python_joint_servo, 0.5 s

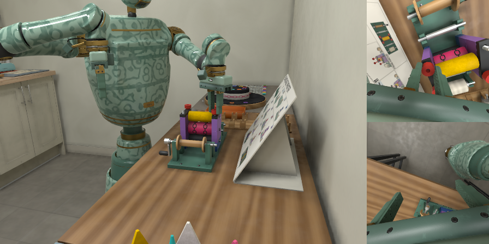R joints 99 76 -77 128 -125 126 -56, 362 -330 260, 0 0 -100, -90 43 0, 110. L joints 74 -8 -46 58 99 -145 -169, 558 -13 168, 0 0 -100, -100 6 0, 25. Torso joints 321. Base. Camera 1169 -743 424, -69 65 -30, 69 72 -3
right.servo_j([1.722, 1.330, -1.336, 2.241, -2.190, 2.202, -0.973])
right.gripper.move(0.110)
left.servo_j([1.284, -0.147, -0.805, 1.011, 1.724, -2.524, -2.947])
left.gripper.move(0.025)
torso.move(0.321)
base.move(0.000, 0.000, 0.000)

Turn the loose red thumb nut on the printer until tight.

left.servo_j([1.316, -0.112, -0.891, 1.022, 1.764, -2.446, -2.060])
left.gripper.move(0.040)
